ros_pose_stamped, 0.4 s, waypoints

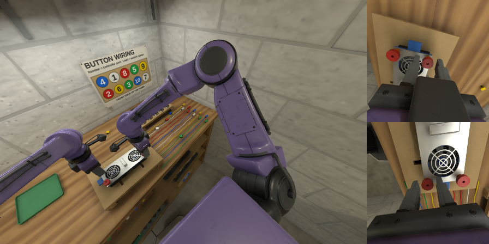R 467 -92 102, 0 0 -100, 98 20 0, 36. L 513 98 101, 0 0 -100, 98 19 0, 36. Base. Camera 113 -50 630, 53 -44 -72, -63 -77 0
right_pose: {position: {x: 0.4667, y: -0.0918, z: 0.1015}, orientation: {x: -0.633, y: -0.774, z: 0.000, w: 0.000}}
right_gripper: {position: 0.0357}
left_pose: {position: {x: 0.5133, y: 0.0982, z: 0.1011}, orientation: {x: -0.635, y: -0.772, z: 0.000, w: 0.000}}
left_gripper: {position: 0.0356}
base: {forward: 0.0000, left: 0.0000, turn_left: 0.000}

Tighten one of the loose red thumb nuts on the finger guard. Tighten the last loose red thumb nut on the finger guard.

right_pose: {position: {x: 0.4657, y: -0.1077, z: 0.1582}, orientation: {x: -0.548, y: -0.836, z: 0.000, w: 0.000}}
right_gripper: {position: 0.0938}
left_pose: {position: {x: 0.4971, y: 0.1120, z: 0.1644}, orientation: {x: -0.323, y: -0.947, z: 0.000, w: -0.001}}
left_gripper: {position: 0.0940}
